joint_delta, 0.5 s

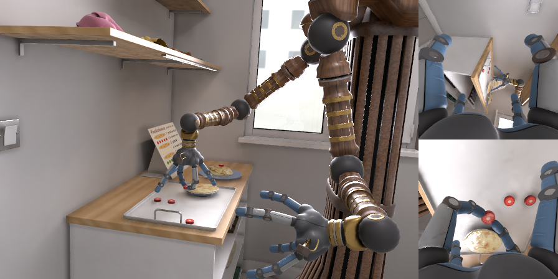R joints 21 49 -93 90 49 -88 118, 576 55 75, 0 0 -100, 68 -74 0, 26, tips 0 -23 163, 134 0 167, 0 24 163, -134 0 167. L joints 25 -14 64 96 88 -107 131, 239 562 142, 92 -31 -25, 39 62 67, 195, tips 0 110 179, 110 0 179, 0 -110 179, -110 0 179. Torso joints 518. Base. Camera 213 1417 512, 20 -97 -16, -98 -21 5

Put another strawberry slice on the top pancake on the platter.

R658513434588505492449497t500501499i499500499m500498499r500500499 L500500501500500500500500m500500500 B500500500
